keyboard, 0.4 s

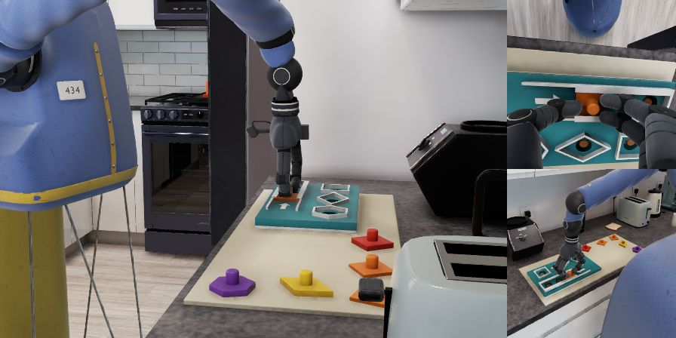R 77 326 1385, 4 100 9, 16 -9 98, 26, tips 0 -26 159, 15 22 159, -15 24 160. Camera 370, 0 19 98, 100 0 0

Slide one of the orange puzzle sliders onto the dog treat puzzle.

> a1 z46 thumb 0 -14 17 index 0 16 19 middle 0 13 17
